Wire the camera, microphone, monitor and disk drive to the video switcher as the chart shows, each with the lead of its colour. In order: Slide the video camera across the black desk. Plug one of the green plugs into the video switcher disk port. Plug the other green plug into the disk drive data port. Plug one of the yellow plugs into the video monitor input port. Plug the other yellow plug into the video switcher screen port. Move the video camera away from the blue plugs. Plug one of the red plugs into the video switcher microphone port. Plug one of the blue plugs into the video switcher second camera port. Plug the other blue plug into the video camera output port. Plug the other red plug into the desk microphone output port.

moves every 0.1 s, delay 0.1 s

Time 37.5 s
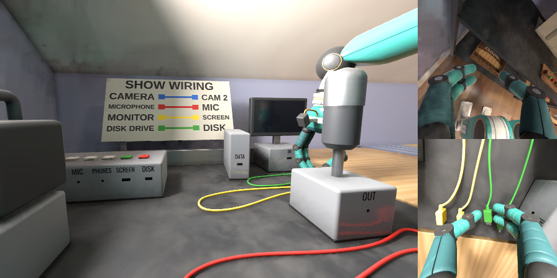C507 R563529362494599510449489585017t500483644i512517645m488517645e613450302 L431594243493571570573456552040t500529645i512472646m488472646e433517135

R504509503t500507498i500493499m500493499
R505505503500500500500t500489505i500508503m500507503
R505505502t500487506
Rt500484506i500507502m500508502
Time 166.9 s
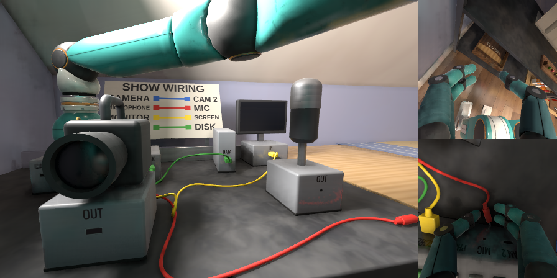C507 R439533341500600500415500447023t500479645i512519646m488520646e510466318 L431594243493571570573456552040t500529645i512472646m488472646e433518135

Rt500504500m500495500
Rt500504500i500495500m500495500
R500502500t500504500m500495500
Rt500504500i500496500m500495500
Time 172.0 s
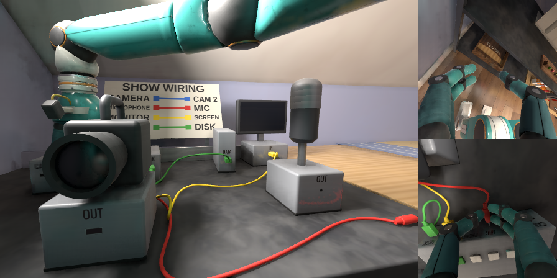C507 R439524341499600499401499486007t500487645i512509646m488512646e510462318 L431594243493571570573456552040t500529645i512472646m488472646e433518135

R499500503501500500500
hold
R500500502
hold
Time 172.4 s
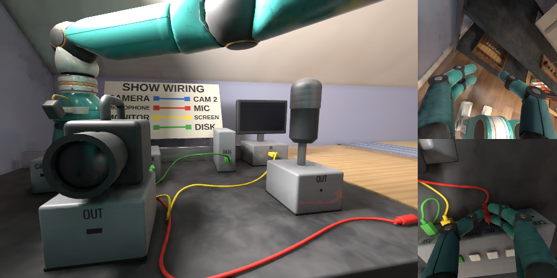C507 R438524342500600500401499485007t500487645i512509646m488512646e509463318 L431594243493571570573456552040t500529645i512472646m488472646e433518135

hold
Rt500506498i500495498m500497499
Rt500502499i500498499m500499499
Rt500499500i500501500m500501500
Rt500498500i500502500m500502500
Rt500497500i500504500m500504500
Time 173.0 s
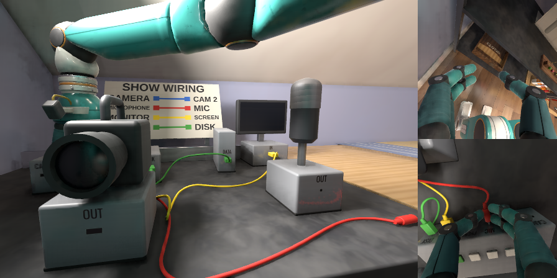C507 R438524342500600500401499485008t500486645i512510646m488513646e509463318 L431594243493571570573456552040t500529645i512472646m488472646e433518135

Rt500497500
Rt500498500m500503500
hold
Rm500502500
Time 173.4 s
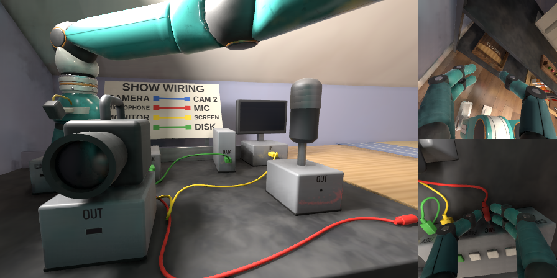C507 R438524342499600500401499485015t500482645i512513646m488516646e509463318 L431594243493571570573456552040t500529645i512472646m488472646e433518135

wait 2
R500500499501497500500e502494500
R501501498503493500500e504493502
R501501498505491500500i500503500m500500501
R501502498505491501500i500504500
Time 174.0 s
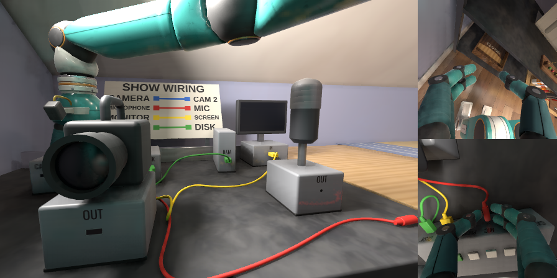C507 R439524342499600502402500481016t500482645i512513646m488517646e510461318 L431594243493571570573456552040t500529645i512472646m488472646e433518135

R502501498504492501500t500499500
R502500498503493501500
R501500499502496500500
R500500500
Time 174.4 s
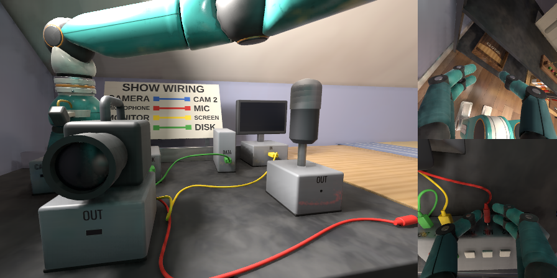C507 R439525341497600508405500469018t500482645i512517646m488517647e513460320 L431594243493571570573456552040t500529645i512472646m488472646e433518135

hold
Rt500504500i500496500m500496500
Rm500495500
Rt500504500i500496500m500495500
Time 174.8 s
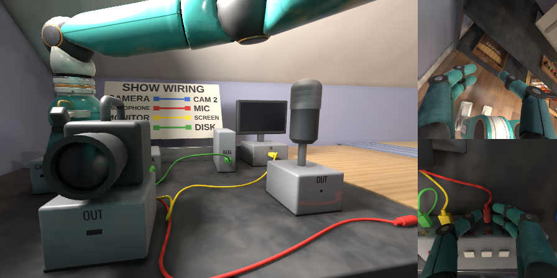C507 R439525341498600509405500468017t500482645i512517646m488517647e513460320 L431594243493571570573456552040t500529645i512472646m488472646e433518135

Rt500504500i500496500m500495500
Rt500504500i500496500m500495500
Rt500504500i500496500m500495500
Rt500499500i500495500m500499499
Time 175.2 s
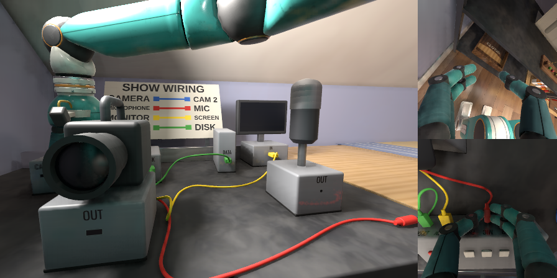C507 R439525341498600509405500468008t500487645i512512646m488512647e513460320 L431594243493571570573456552040t500529645i512472646m488472646e433518135

Ri500495500m500500499
Rt500505498i500498499m500495498
Rt500514494i500494496m500489496
Rt500517493i500493496m500488496
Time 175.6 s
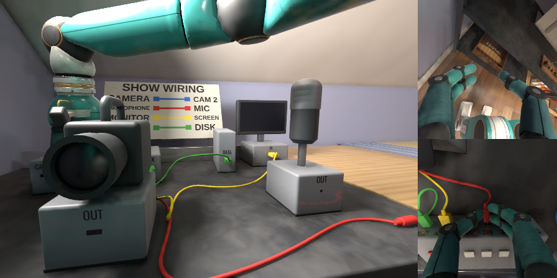C507 R439525341497600509405500468007t500486646i512509647m488511647e513460320 L431594243493571570573456552040t500529645i512472646m488472646e433518135

Rt500514494i500491496
Rt500507497i500495498m500491496
Rt500499501i500501501m500497499
hold
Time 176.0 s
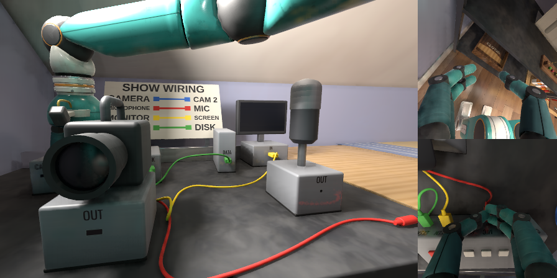C507 R439525341497600509405500468000t500495642i512504644m488507646e513460320 L431594243493571570573456552040t500529645i512472646m488472646e433518135

hold
hold
hold
hold
Rt500497500i500503500m500502500
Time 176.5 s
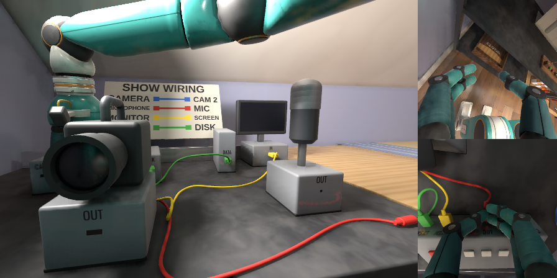C507 R439525341497600509405500468000t500494644i512506645m488506646e513460320 L431594243493571570573456552040t500529645i512472646m488472646e433518135

Rt500491501i500508501m500508501
Rt500488502i500511501m500512501
Rt500490502i500510501m500512501
Rt500494501
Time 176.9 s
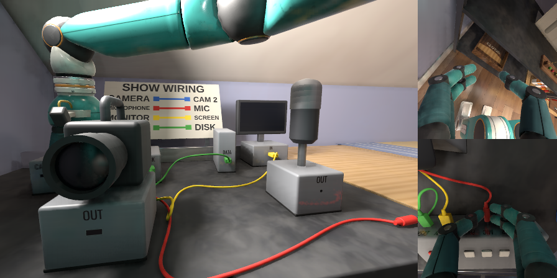C507 R439525341498600509405501468012t500485645i512514646m488514646e513460320 L431594243493571570573456552040t500529645i512472646m488472646e433518135

Rm500503500
hold
hold
hold
R501502499507498503500
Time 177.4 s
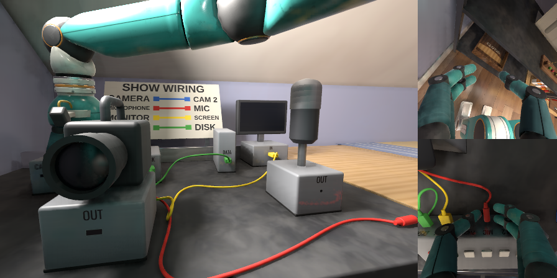C507 R439525341498600509405500468021t500481646i512518647m488519646e513460320 L431594243493571570573456552040t500529645i512472646m488472646e433518135

R502504499513496505500
R502503499509497504500
R500501499503499502500
hold
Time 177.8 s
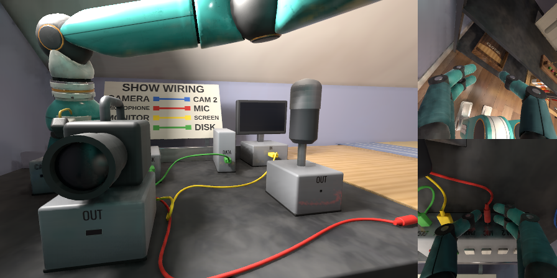C507 R440526341492598521406500465021t500481646i512518647m488519646e517459322 L431594243493571570573456552040t500529645i512472646m488472646e433518135

hold
Rt500504500i500496500m500496500
Rt500505500i500495500
Rm500496500
Rt500502499i500498499
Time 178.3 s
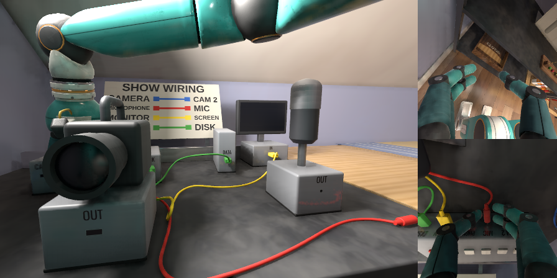C507 R440526341492597521406499465016t500483646i512516647m488516646e518459322 L431594243493571570573456552040t500529645i512472646m488472646e433518135

Rt500506498i500496499m500496499
Rt500502500i500499500m500499500
Rt500504499i500497499m500498499
Rt500506497i500495498m500496498
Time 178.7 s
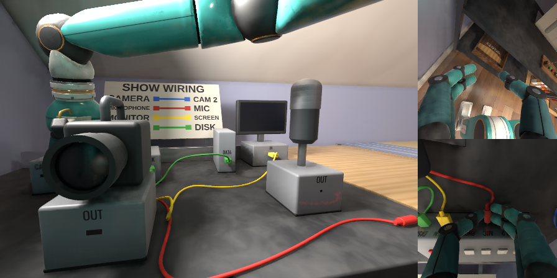C507 R440526341492597521406500465009t500487645i512513646m488513646e518459322 L431594243493571570573456552040t500529645i512472646m488472646e433518135

Rt500506497
Rt500505498m500497499
Rt500506498i500494498m500496499
Rt500508497i500492497m500494498
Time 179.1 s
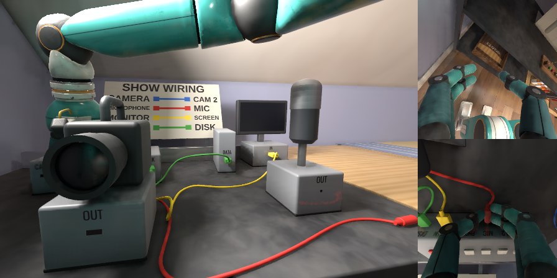C507 R440526341492598521407500465007t500488644i512513646m488512645e518459322 L431594243493571570573456552040t500529645i512472646m488472646e433518135

Rt500514494i500488495m500490496
Rt500516492i500486494m500488495
R500499500496501499500
R499498501493503497500t500516492i500487495
R498498501491504497500
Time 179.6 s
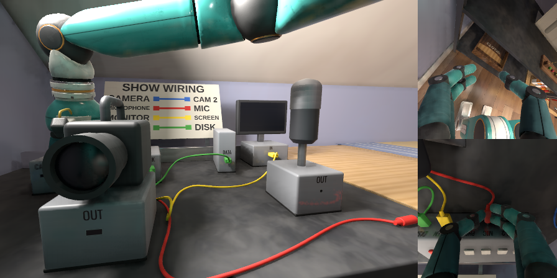C507 R439526341492598519406499465005t500489644i512512646m488511645e517459322 L431594243493571570573456552040t500529645i512472646m488472646e433518135

R499498502492504497500
R500499502495503498500
hold
hold
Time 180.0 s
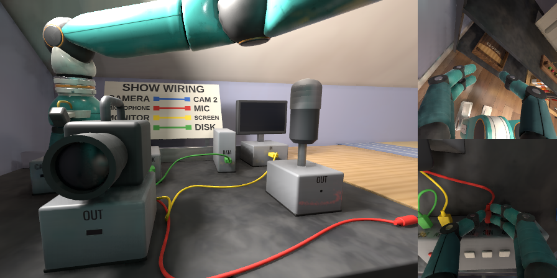C507 R439525341497600508405500470005t500490644i512512646m488511645e513461320 L431594243493571570573456552040t500529645i512472646m488472646e433518135

hold
hold
R501500500500497500500
R502500500500494500500
R502500500500495500500
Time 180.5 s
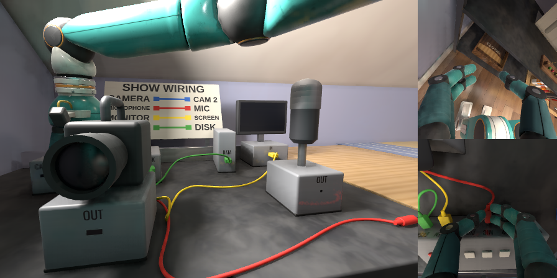C507 R439525341497600508405500468005t500490644i512512646m488511645e513461320 L431594243493571570573456552040t500529645i512472646m488472646e433518135

R500500501
R497500508
R496500515
R497500514
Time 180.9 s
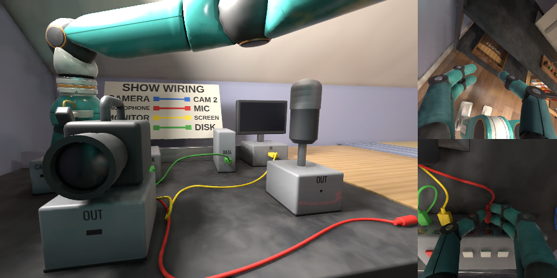C507 R439525342497600508407500464005t500490644i512512646m488511645e513461320 L431594243493571570573456552040t500529645i512472646m488472646e433518135

hold
R499500506
hold
R500500505
R500500501
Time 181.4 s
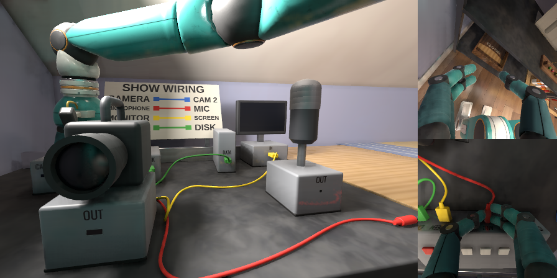C507 R438525344497600507407500464005t500490644i512512646m488511645e511462319 L431594243493571570573456552040t500529645i512472646m488472646e433518136

R501500498
hold
hold
hold
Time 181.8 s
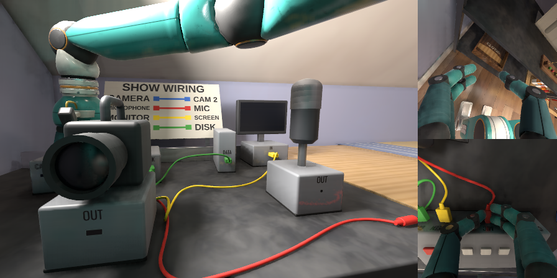C507 R439525344497600508407500464005t500490644i512512646m488512645e512461319 L431594243493571570573456552040t500529645i512472646m488472646e433518135

Rt500512494i500488495m500490496
Rt500510495i500490496m500492497
Rt500509496i500491497m500493498
Rt500503498i500496498m500498499
Rt500496501i500502500m500503501
Rt500493501i500504500m500504501
R500500499t500493501i500504500m500505501
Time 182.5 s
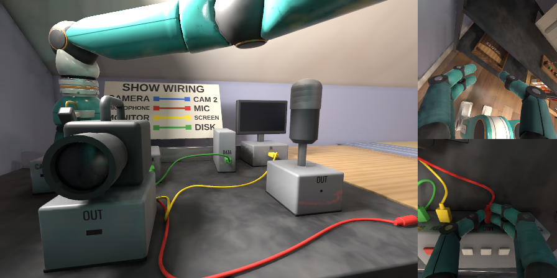C507 R439525344497600508407500464008t500488644i512513646m488513646e512462320 L431594243493571570573456552040t500529645i512472646m488472646e433518135

Rt500495501
R501495497
R503487491
R505478485t500495500i500506500m500505500
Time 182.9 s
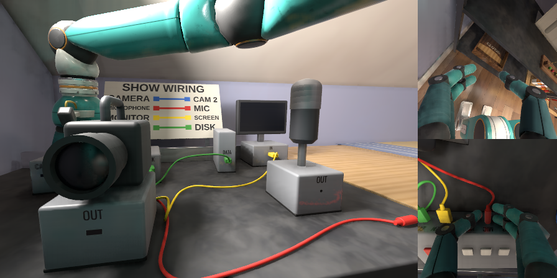C507 R439524343497600508407500464018t500482645i512517646m488517647e513461320 L431594243493571570573456552040t500529645i512472646m488472646e433518135

R506474480m500505500e511479503
R506475480t500492500i500508500m500508500
R505481483
R503489490
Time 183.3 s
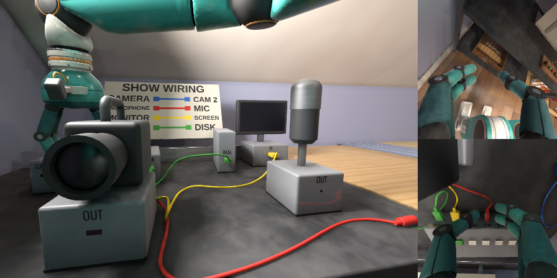C507 R441514336496600508407500464029t500476645i512522646m488522647e517454321 L431594243493571570573456552040t500529645i512472646m488472646e433518135

R501495496
hold
hold
hold
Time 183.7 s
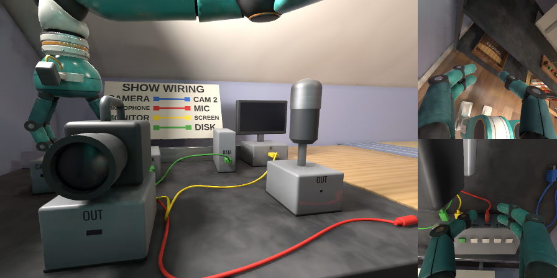C507 R442511333497600508407500464036t500473646i512526646m488526647e518452321 L431594243493571570573456552040t500529645i512472646m488472646e433518135

R489501496500508500500t500505500i500496500m500495500
R478503492499518499500
R473504491499525499500t500505500i500496500m500495500
R476503493500529499500t500503499m500497499
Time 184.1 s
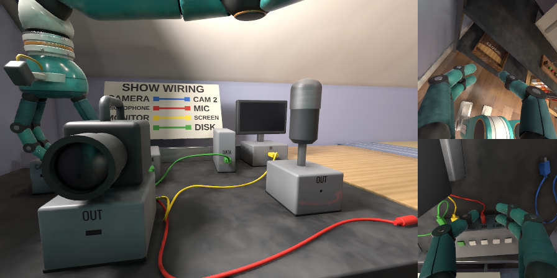C507 R436512331499600507402501481029t500477645i512523646m488522647e512453318 L431594243493571570573456552040t500529645i512472646m488472646e433518135

R486503496500533499500t500512496i500491498m500491497
R495503498500537500500t500503499i500498500m500497499e487500490
R500503500500541500500t500508497i500494498m500493498e491499493
R500503501499543500500t500495502i500503501m500504501
